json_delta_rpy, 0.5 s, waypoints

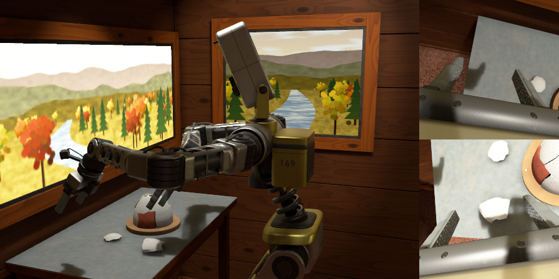R 352 154 143, 48 27 -83, 14 -96 -23, 108. L 520 380 196, 57 -1 -82, -2 -100 0, 83. Base. Camera -340 1465 631, 35 -92 -18, -93 -36 -1

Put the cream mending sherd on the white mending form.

{"right": {"position": {"x": -2.5, "y": 20.9, "z": -43.4}, "rotation": {"roll": -15.7, "pitch": -1.6, "yaw": 29.3}}, "base": {"forward": 0.0, "left": -0.1, "turn_left": 0.0}}
